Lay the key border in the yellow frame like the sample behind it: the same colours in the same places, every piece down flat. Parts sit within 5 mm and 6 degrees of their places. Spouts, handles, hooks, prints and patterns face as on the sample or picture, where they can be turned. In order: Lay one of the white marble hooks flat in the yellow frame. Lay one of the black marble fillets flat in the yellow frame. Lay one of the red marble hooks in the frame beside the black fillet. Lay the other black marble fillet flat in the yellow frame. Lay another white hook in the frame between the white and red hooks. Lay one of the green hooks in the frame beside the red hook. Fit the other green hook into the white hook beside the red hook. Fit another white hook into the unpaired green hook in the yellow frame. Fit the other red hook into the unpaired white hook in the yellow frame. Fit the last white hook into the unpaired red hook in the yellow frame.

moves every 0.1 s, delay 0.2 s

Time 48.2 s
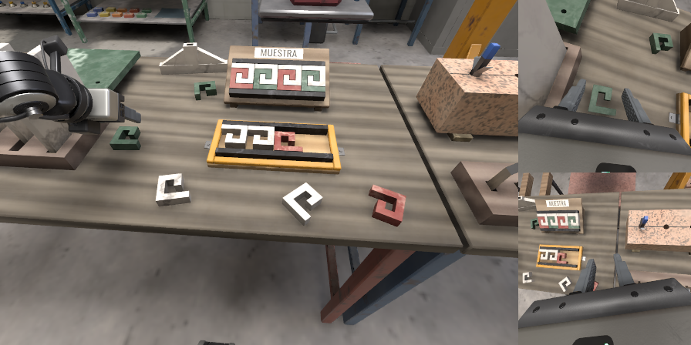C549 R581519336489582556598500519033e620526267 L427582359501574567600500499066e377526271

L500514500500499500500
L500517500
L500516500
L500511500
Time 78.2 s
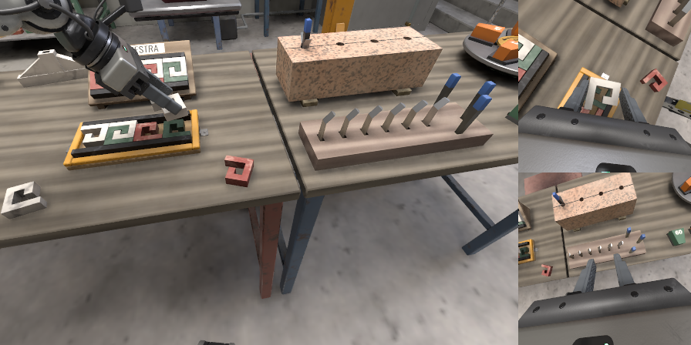C549 R581519336489582556598500519033e620526267 L457571358552582525544499410056e387519286

L501515505500512500500e510505511
L500524502501506500500
L499522501
L500514500
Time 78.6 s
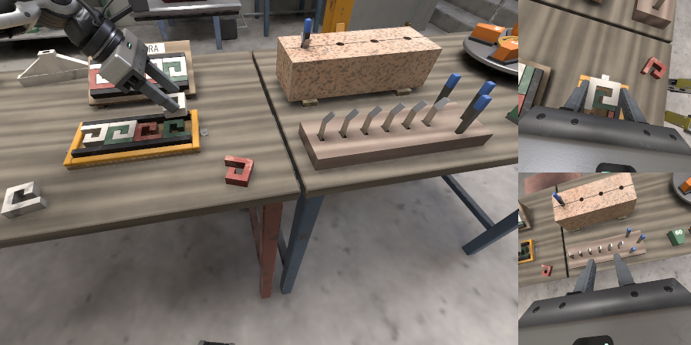C549 R581519336489582556598500519033e620526267 L458576361557582511520500402056e392523292

L500506500
hold
hold
hold
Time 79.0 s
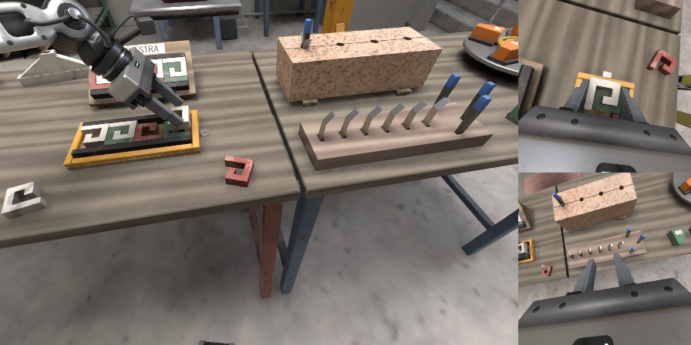C549 R581520336489582556598500519033e620526267 L458581361557582511518500402056e393525293

hold
L499500500
L498502499
L499504499
L500504500
L500506500
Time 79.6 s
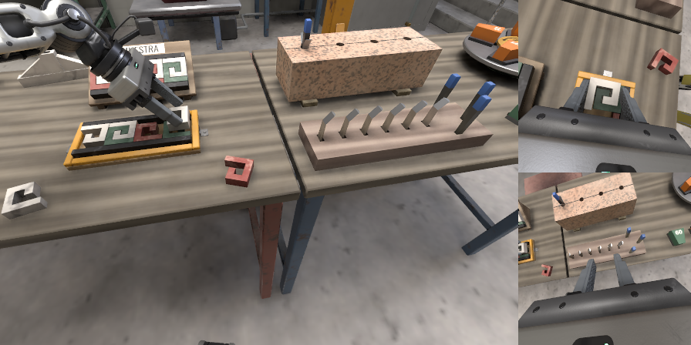C549 R581520336489582556598500519033e620526267 L457581361557582511519500402056e392525292

L500507500
L500507500
L500505500
hold
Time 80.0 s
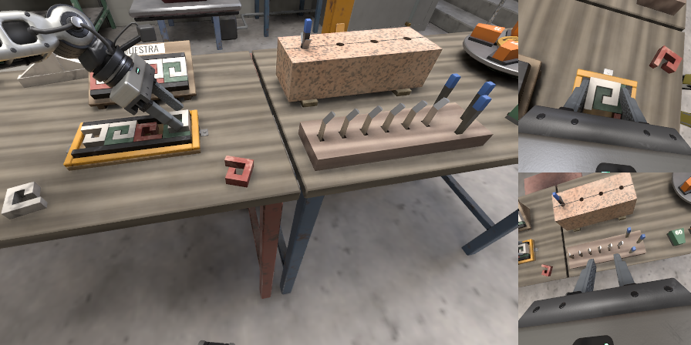C549 R581519336489582556598500519033e620526267 L457584361557582511519500402056e392526293

hold
hold
L500500500500500500510
L500500500500500500507
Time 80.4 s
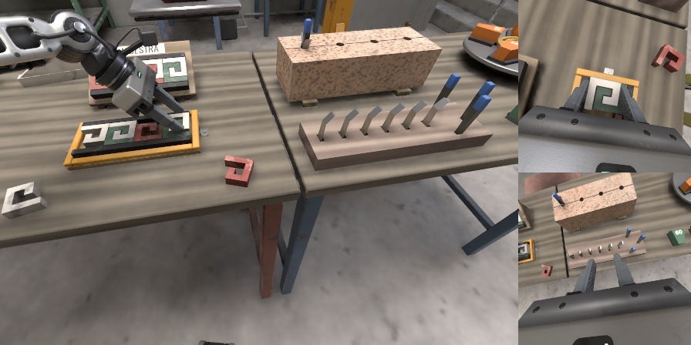C549 R581519336489582556598500519033e620526267 L457585361557582511519500402056e393526293

hold
hold
L500495499
L500484499
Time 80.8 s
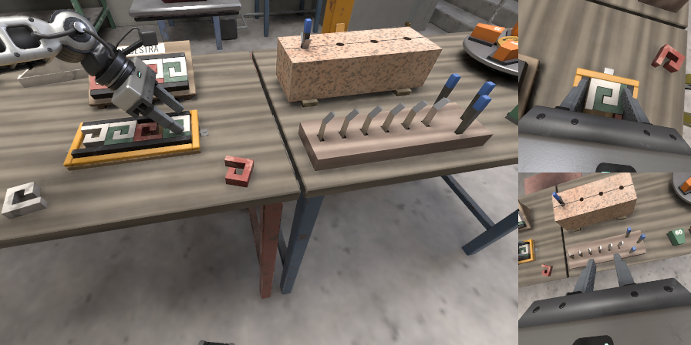C549 R581519336489582556598500519033e620526267 L457585361557582511519500402063e393526293

L508476494500502500518
L520475483499506500500
L531481473499510501500
L537490467500512501500
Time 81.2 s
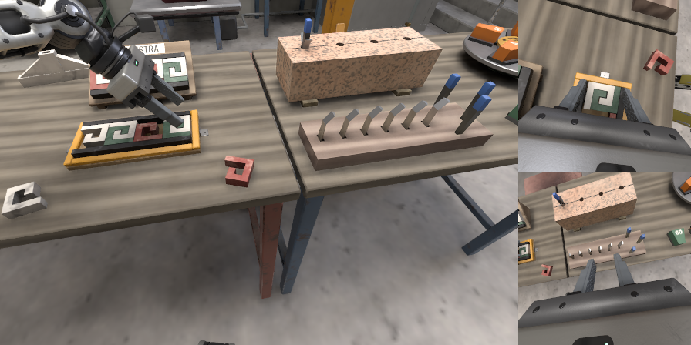C549 R581519336489582556598500519033e620526267 L459578359557582510517500401079e392524292

L540496465500513500500e507492505
L540499465500513499500
L539499465500513500500
L538500466500513500500
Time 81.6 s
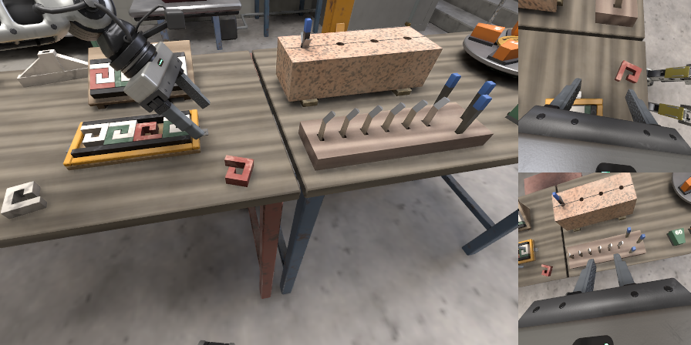C549 R581519336489582556598500519033e620526268 L478573343557582498496500400081e395519294

L532506471499511500500
L521515481499507500500
L511519490500504500500
L504516497
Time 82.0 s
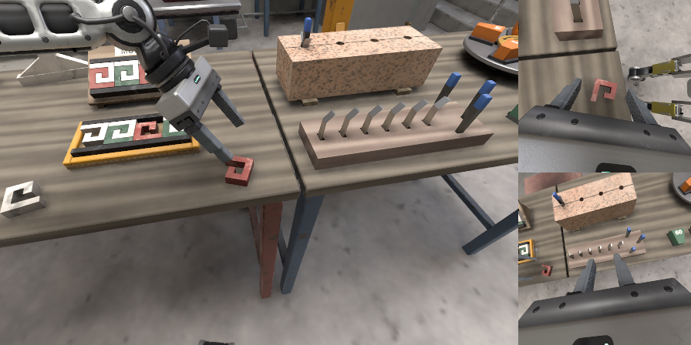C549 R581519336489582556598500519033e620526268 L490575332556582489482500402081e399519298

L501510499
L499504500
hold
hold
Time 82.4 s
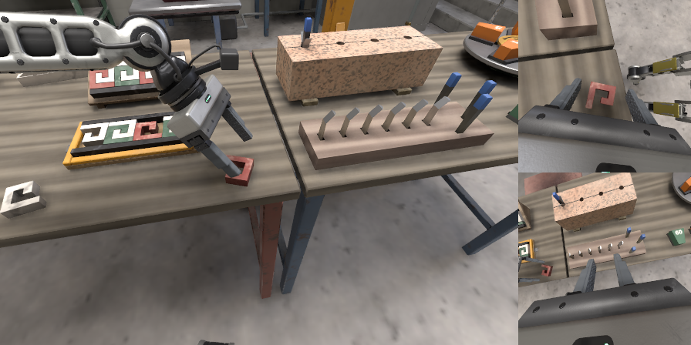C549 R581519336489582556598500519033e620526268 L492581330556582488480500402081e401522299

hold
L499507500
L499514500500500499500
L499517500
L499515501
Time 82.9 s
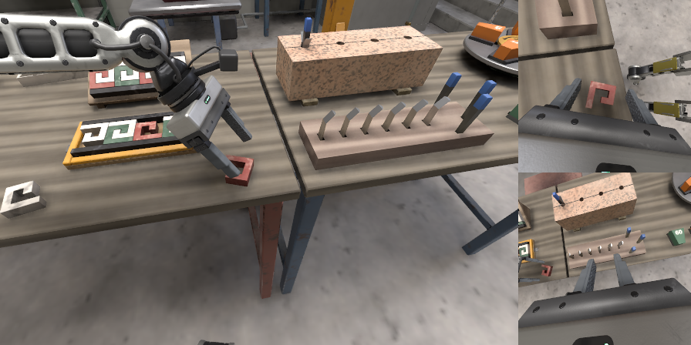C549 R581519336489582556598500519033e620526268 L492582330556582488480500402081e401522299

L499511500
L500507500
Le500497500
hold
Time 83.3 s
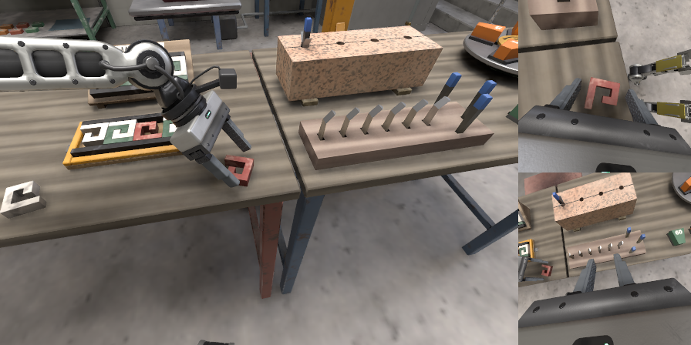C549 R581519336489582556598500519033e620526268 L491589330556582488480500402081e401526300

hold
L500500500500500500460
L500500500500500500460
L500500500500500500460
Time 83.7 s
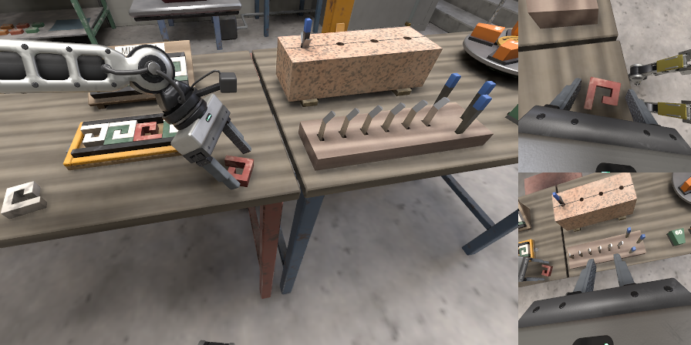C549 R581519336489582556598500519033e620526268 L491589330557582488480500402081e401525300

L500500500500500500460
L500498500500500500490
L500488500500500500490
L499475500500499500490
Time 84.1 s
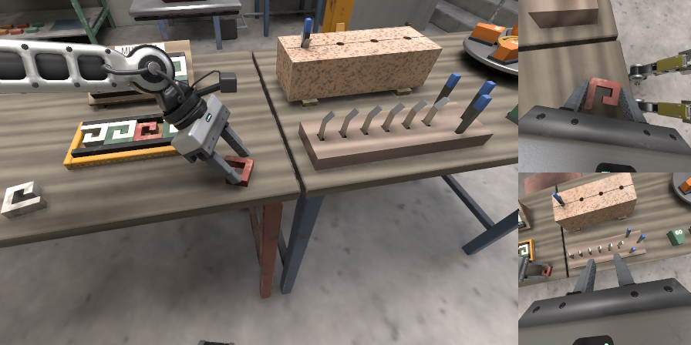C549 R581519336489582556598500519033e620526268 L491589330557582488480500402056e401526300

L497463501500496500500
L495459503500492500500
L491472504500487500500
L488489505500483500500
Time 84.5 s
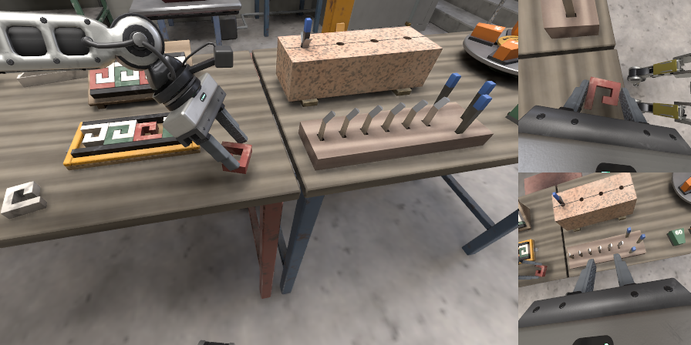C549 R581519336489582556598500519033e620526267 L490578331557582491484500401056e400521298

L486498506500481500500
L486500507499481500500e489492488
L486500506499481500500e490491488
L485499506500481500500
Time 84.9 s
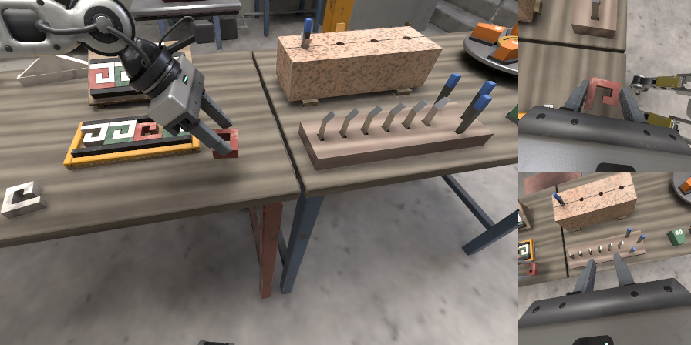C549 R581519336489582556598500519033e620526267 L485573333557582505509500400056e394517293

L485499506500481500500
L486499506500482500500
L492500503500489500500
L497500501500496500500
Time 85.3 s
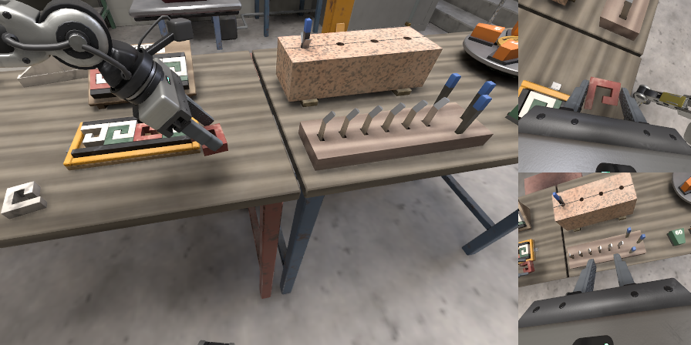C549 R581519336489582556598500519033e620526267 L479573336554582521536499407056e390514288

hold
hold
L494500503500492500500
L487500505500484500500
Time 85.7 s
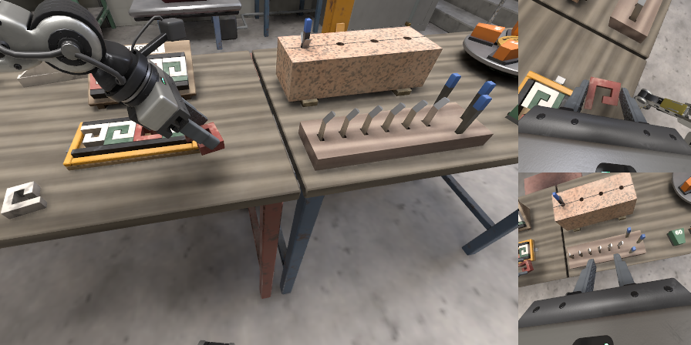C549 R581519336489582556598500519033e620526267 L477573336552582524543500410056e388513286

L484499505500481500500
L484499505500481500500
L484499506500481500500
L484500506500480500500e497496495
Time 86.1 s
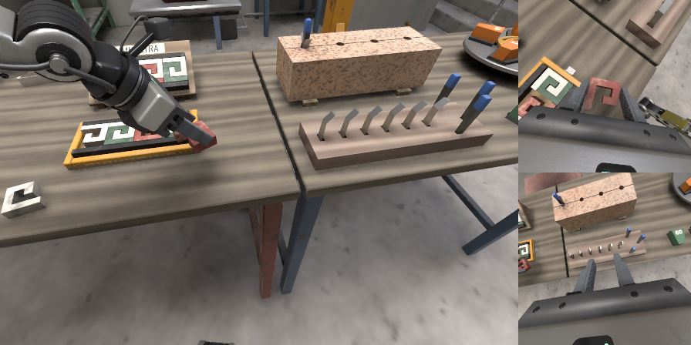C549 R581519336489582556598500519033e620526267 L472572338546582535561500421056e387513284

L484500505500480500500e500495497
L484499505500481500500
L484499505500481500500
L484499505499480500500
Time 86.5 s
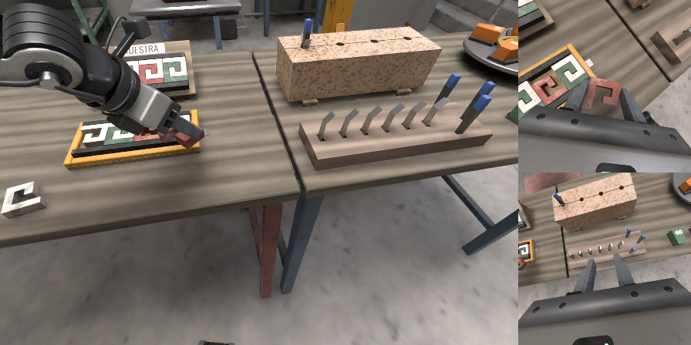C549 R581519336489582556598500519033e620526267 L465572341534582547582500442056e385511281

L484500504499480500500
L483500504500481500500
L483499504500481500500
L483499504500481500500
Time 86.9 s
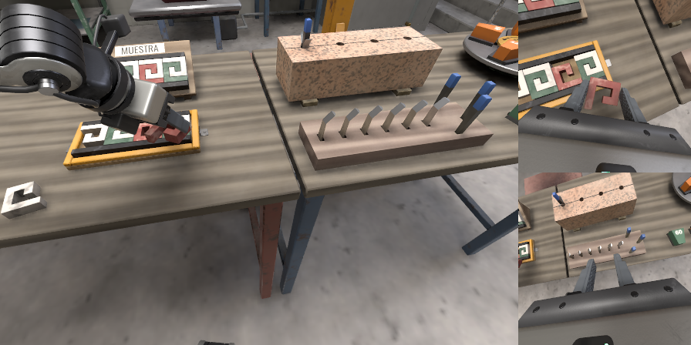C549 R581519336489582556598500519033e620526267 L458572343519582554595499468056e385511281

L484500504500481501500e505495505
L484500504500481501500e506495506
L483499504500480500500e505496505
L483499503500480500500e505497505
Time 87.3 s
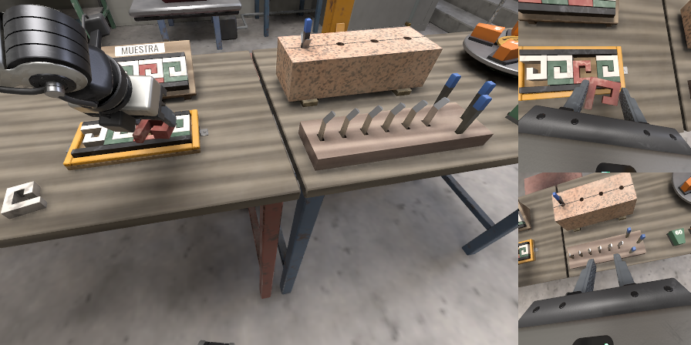C549 R581519336489582556598500519033e620526267 L451572344502582557600500496056e386511282

L483499502500481500500e505497505
L484499502500481500500e505497505
L484500503500481500500e506497506
L484500503500481500500e506498506
